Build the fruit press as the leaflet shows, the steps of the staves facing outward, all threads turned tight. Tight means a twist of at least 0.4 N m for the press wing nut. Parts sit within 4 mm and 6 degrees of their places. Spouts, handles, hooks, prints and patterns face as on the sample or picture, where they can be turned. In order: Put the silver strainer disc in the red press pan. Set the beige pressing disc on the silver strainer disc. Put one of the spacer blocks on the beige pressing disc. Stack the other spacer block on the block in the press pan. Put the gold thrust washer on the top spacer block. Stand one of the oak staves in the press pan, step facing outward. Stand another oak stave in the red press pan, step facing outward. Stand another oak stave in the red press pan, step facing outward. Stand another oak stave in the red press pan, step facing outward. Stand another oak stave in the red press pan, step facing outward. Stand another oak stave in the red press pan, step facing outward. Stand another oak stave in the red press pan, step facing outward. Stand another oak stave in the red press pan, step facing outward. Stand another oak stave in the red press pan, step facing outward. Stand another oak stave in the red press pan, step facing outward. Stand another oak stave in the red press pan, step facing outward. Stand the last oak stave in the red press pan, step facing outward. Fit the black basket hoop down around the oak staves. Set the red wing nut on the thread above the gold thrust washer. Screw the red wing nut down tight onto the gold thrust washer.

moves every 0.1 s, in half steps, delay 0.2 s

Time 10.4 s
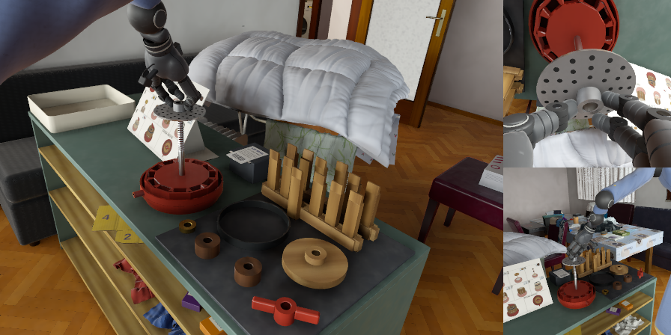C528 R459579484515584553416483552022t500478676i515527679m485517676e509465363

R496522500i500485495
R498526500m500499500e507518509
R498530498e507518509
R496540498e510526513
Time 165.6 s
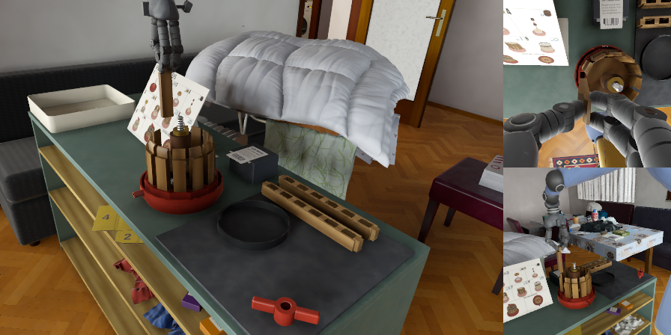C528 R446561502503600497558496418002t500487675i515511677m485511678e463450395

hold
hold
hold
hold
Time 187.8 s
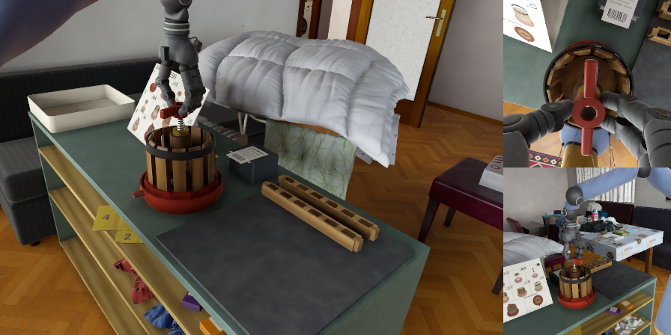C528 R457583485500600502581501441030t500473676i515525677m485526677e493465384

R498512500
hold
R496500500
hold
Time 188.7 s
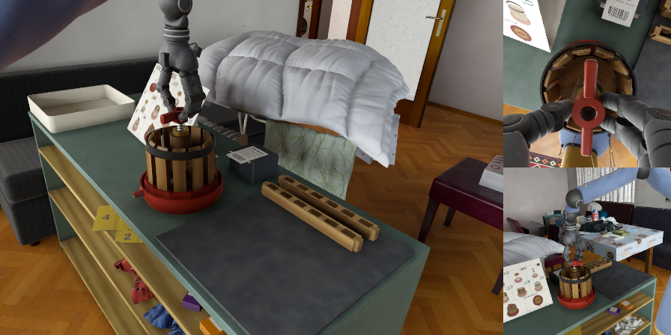C528 R457586485500600501581500441030t500473676i515525677m485526677e494467385

R498498502500600500500
R498498502500604500500e521540508
R498498500500602500500
R498498500500604500500
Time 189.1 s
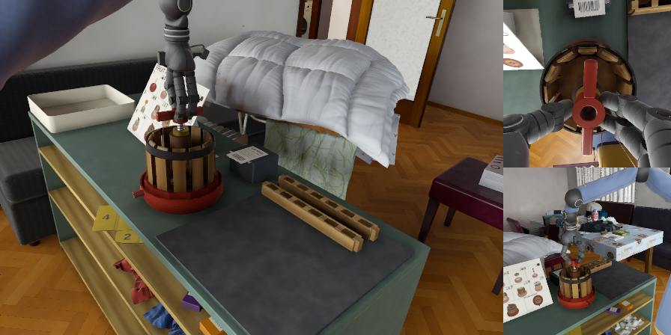C528 R458586485501600501544501410030t500473676i515525677m485526677e497472386

R498498500500602500500e517534506
R498498500500600500500
R498498500500598500500
R498498500500600500500
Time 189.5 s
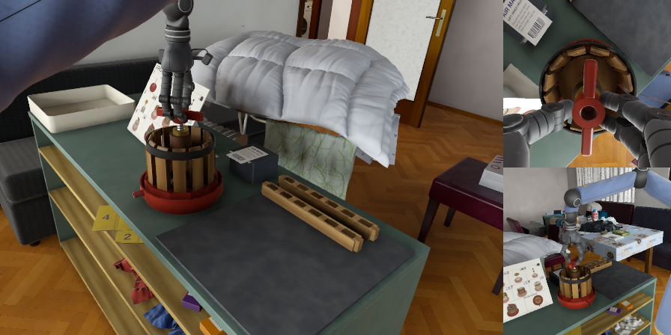C528 R458586485500600501470501405030t500473676i515525677m485526677e501480387

R498500500500584500500t500515495i500488496m500488496e509524507
R498500500500546500500t500502499i500498499m500498499
Rt500499500i500501500m500501500
Rt500497500i500502500m500502500
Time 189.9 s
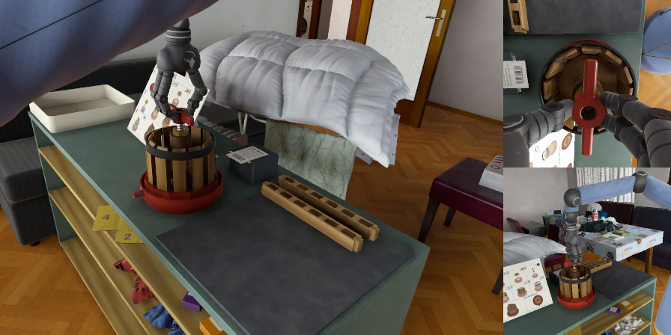C528 R458586485500600501416500445030t500473676i515525677m485526677e504486387

Rt500497500i500503500m500503500
Rt500494500i500507500m500506500
Rt500485500i500517500m500516500
Rt500487500m500514500
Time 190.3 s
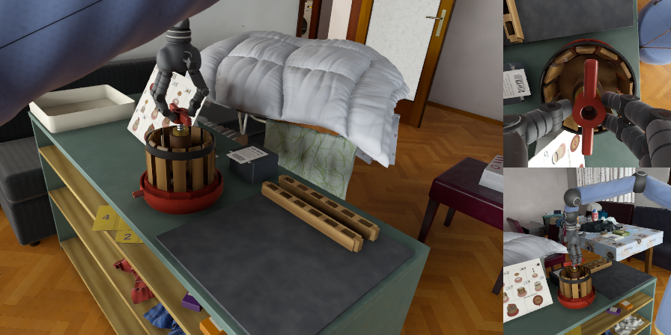C528 R458586485500600501413500451036t500470676i515528677m485529677e504486387

Ri500510500m500509500
hold
Rt500499501i500500501
hold
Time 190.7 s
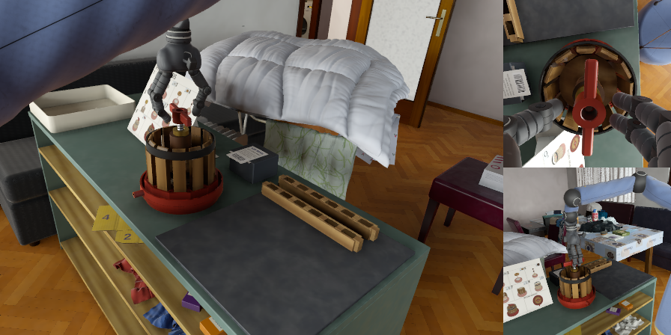C528 R458586485500600501413500451064t500456676i515543677m485542678e504486387

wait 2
R497494488500490498500t500493500i500507500m500507501e495480493
R497490474500480498500t500485500i500515500m500516501e491454479
R498490462500474500500t500481500i500519500m500520501e496448468
R499494454500474500500m500515500e508464463
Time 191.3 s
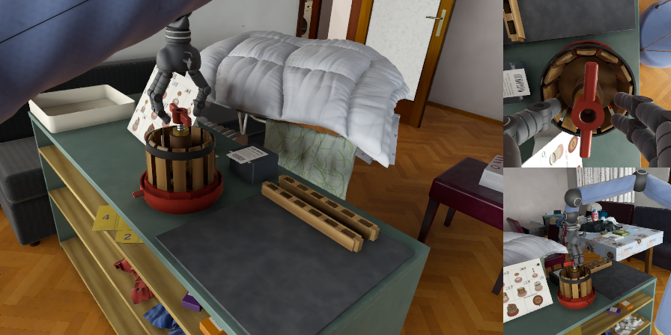C528 R459586483501600501415501447072t500452677i515546678m485546678e504484387

R497498444500474502500e519482459
R491500437498474502500e525492459
R476498432498474500500
R460498436500476500500
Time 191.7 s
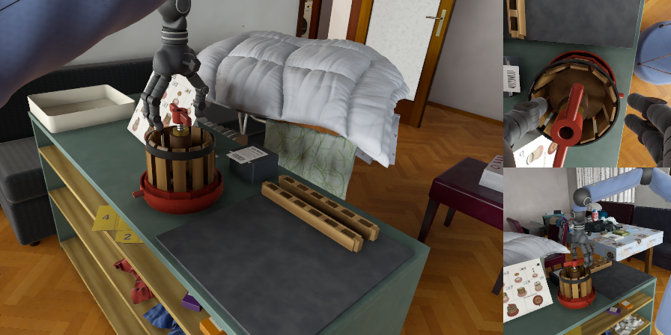C528 R458586472500600501427501431105t500436677i515563679m485563679e505475378

R440498455500476500500
R427500478498474500500
R427500515498474500500t500502500
R443502545498474500500t500502500e458496551
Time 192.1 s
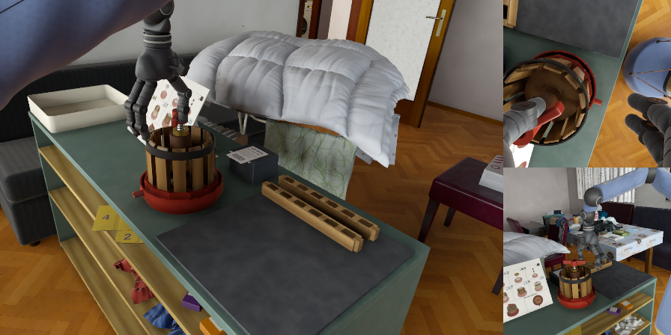C528 R449586461501600502441502419107t500433677i515563678m485564679e508473372

R476502567498474500500e459498549
R509500575500476500500e468502540
R546498567502476502500e486504520
R574500550502474500500
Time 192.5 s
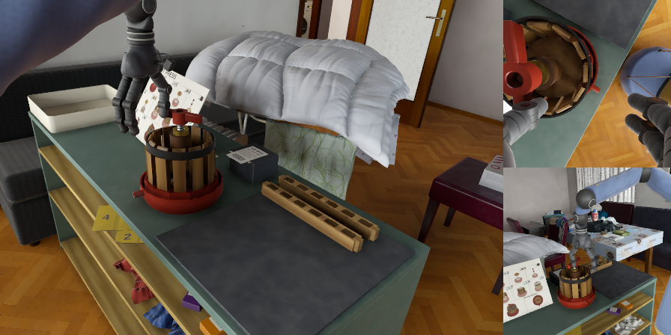C528 R441586471501600500458500409104t500436677i515563678m485564679e499472383

R593500517502474500500
R595500483502474500500t500498500
R580498448502476500500
R556498425502476498500
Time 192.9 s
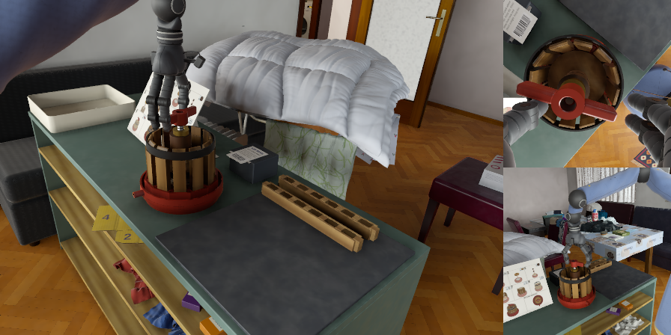C528 R457587479500600500476500403104t500436677i515563678m485564679e499472383

R518500417500476498500e535484436
R485500421500476500500e520482449
R453500445500476500500e505488477
R434500470498474498500
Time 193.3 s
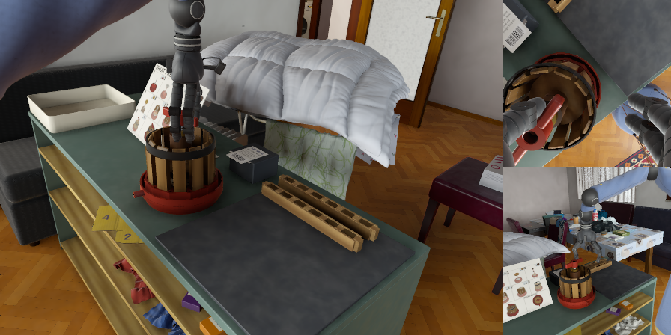C528 R466587464500600501495501400107t500434677i515563678m485564679e508469369

R428500508498474500500
R438500541498474500500t500501499
R464500571498474500500
R494500585500474500500
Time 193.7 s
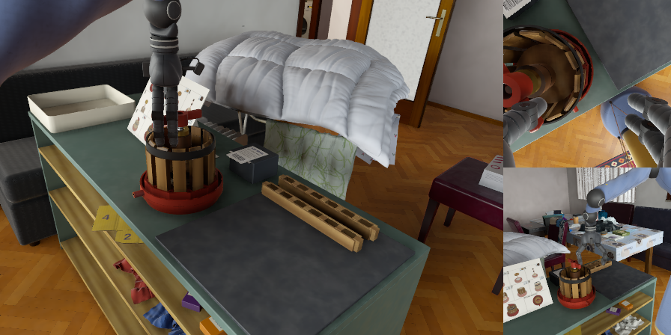C528 R454587460501600501513501401106t500435677i515563678m485564679e506466368

R532502583500474502500
R562502567502474500500e483506524
R585500538502476500500t500498501e500498498
R593498507502476500500
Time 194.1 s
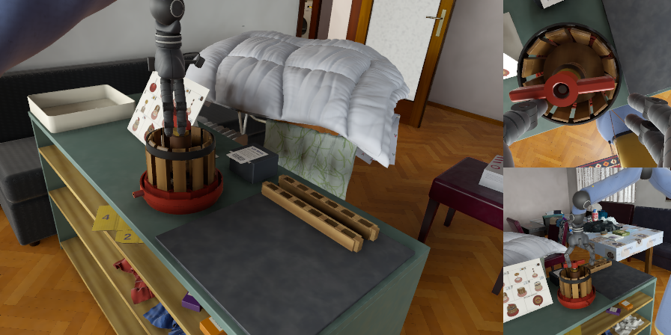C528 R456588477500600500533500405105t500436676i515563678m485564679e498467380

R587498472502476500500
R568500444502476498500
R532498428502476498500t500502500
R497498426500474498500
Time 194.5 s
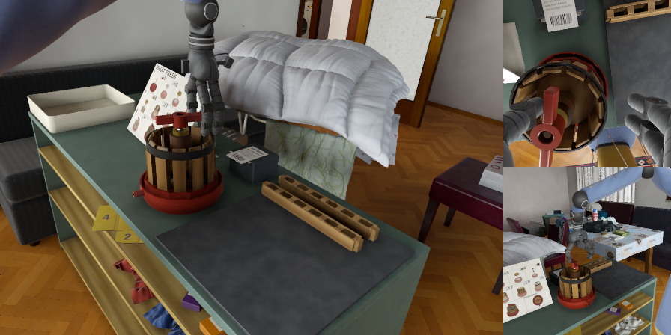C528 R475589476500600501550501413108t500433677i515563678m485564679e500466376

R461498440500474498500t500503500
R436500465500476500500
R424500503498474500500t500502500e475492527
R430502538498474500500e458494555
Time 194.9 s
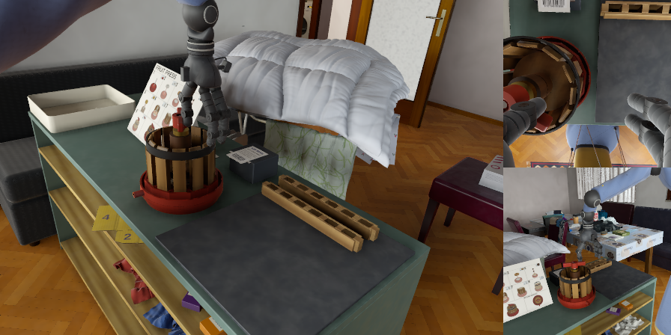C528 R473589463501600502565501424106t500435677i515563678m485564679e506463365

R448500571498474500500
R474500588500474500500t500499500
R513500591500476500500t500498500
R544500585502476500500t500498500
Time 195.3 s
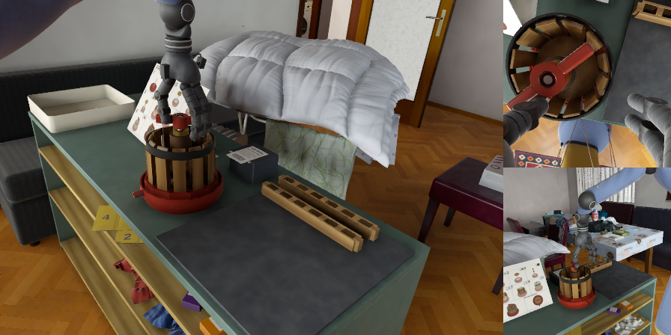C528 R460589472501600501578500438103t500437677i515563678m485564679e498461374

R558500562502476500500t500498500
R555500536502476500500
R532498514502486500500
R510496503
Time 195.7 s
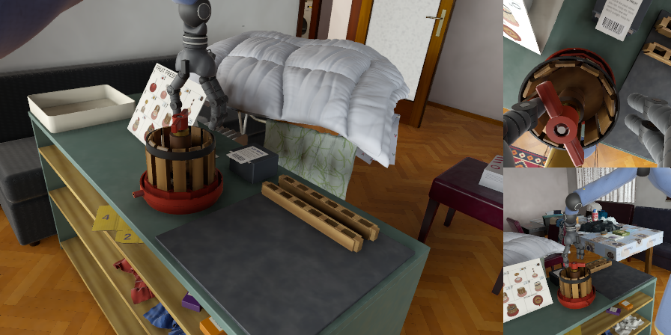C528 R470590488500600500588500453106t500435677i515563678m485564679e491463385

hold
R496498500
hold
hold
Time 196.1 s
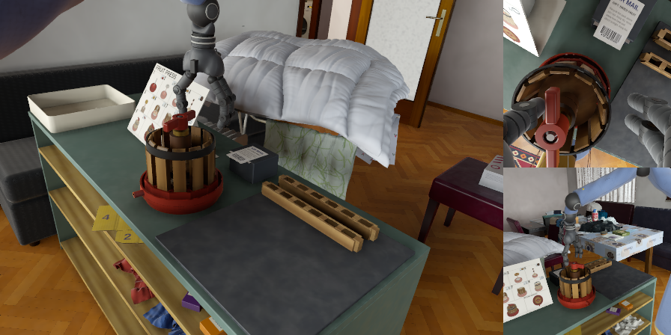C528 R473590489500600501590500457106t500435677i515563678m485564679e491464385

R509500491500512500500
R520500480500526500500
R530500464500534500500
R533500452500534500500
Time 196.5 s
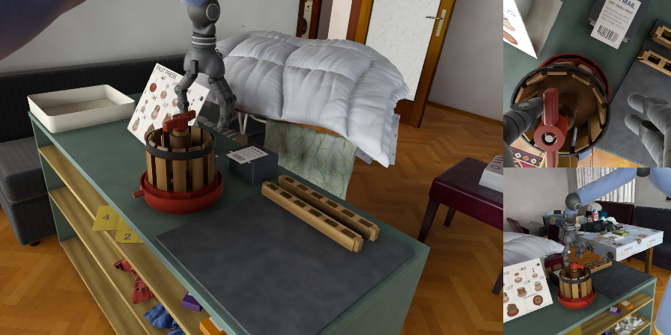C528 R474590488500600501587500452107t500434677i515563678m485564679e491464385

R525500441500534500500t500502500e539502453
R510498432500534500500e536498449
R490498429500532498500e537500451
R473500429498532498500t500502500e533504458
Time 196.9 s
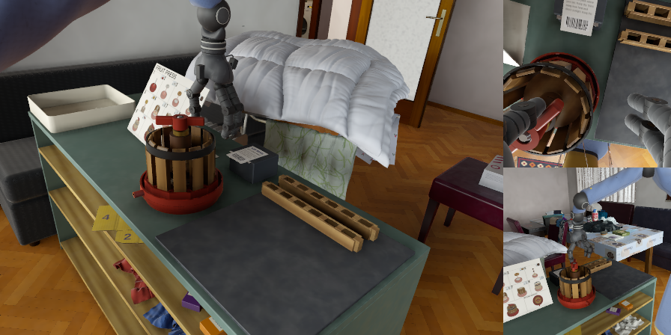C528 R480590477500600502573501431107t500434677i515563678m485564679e500465376

R456500437498532500500e525506469
R442500448498532500500t500502500
R429498462498532500500
R423500477498532500500
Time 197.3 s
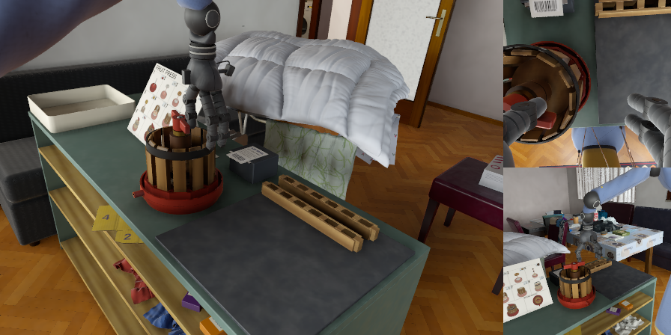C528 R474591463501600502554501416106t500435676i515563678m485564679e507464366

R429500492498532502500
R442496501498530502500t500504500i500497499m500497499
R466482504498520500500t500511500i500489499m500489499
R487468508500510500500i500489500m500489500
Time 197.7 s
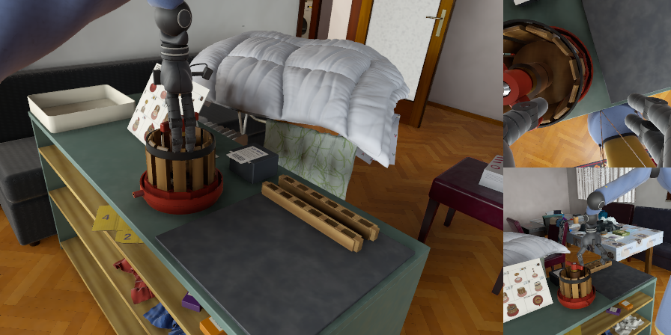C528 R460591459501600501532501405104t500437676i515563678m485564679e507466367

R500460530500512502500t500508500i500487500m500488500e485486508
R505462558500520500500t500504500i500495500m500495500
R506478586500526500500t500503500i500495500m500495500
R505496596500526500500t500504500i500496500m500495500
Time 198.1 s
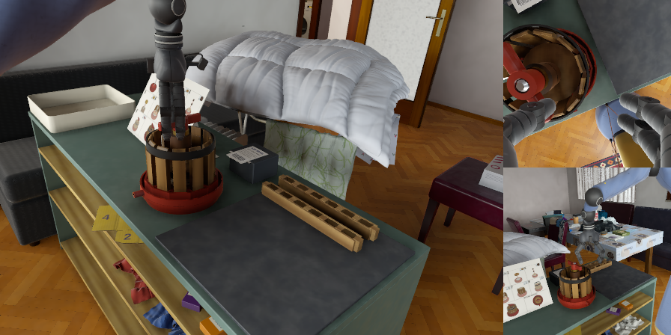C528 R458584463500600501520501402081t500447677i515550678m485551678e504464368

R506516586500524500500t500504500
R506530566502522498500t500507500i500494500m500494500
R502536536502516498500t500502500i500499500m500499500
R499530510
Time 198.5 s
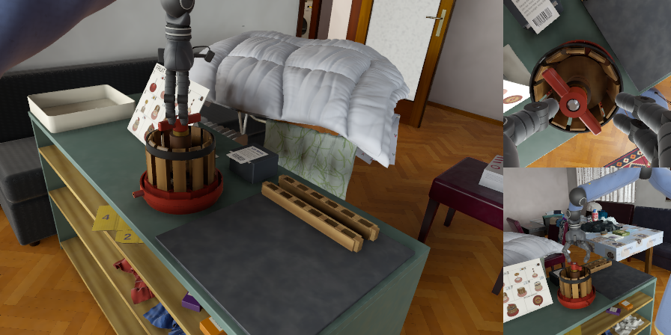C528 R459585481500600500502500400072t500452677i515546678m485546678e497467381

R498520498
hold
hold
hold
